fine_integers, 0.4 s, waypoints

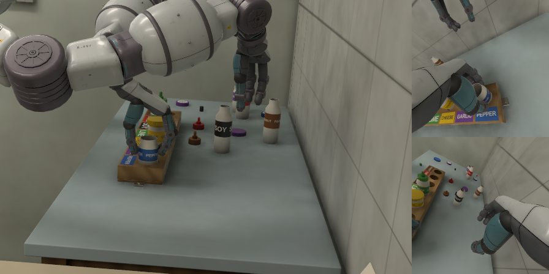R 878 -1 218, 0 0 -100, 23 97 0, 64, tips 22 16 154, 34 100 155, 9 100 155. L 649 -36 80, 0 -2 -100, -90 -44 1, 45, tips 21 -25 154, 34 -90 155, 9 -90 155. Base. Camera 1040 -1432 554, -17 94 -29, 98 20 7
87802,-129,21775,-3616,-31189,-41,6384,2159,1581,15352,3393,10010,15451,893,10001,15463,64917,-3603,8013,26501,-16580,96,4495,2090,-2454,15355,3372,-8987,15452,896,-8991,15450,0,0,0

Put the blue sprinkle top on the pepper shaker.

87800,-131,21780,-3617,-31187,-31,6420,2170,1524,15352,3390,10060,15451,890,10009,15462,64914,-3598,8228,26503,-16578,99,5213,2095,-2133,15348,3373,-9419,15453,897,-9434,15450,-12,-4,0
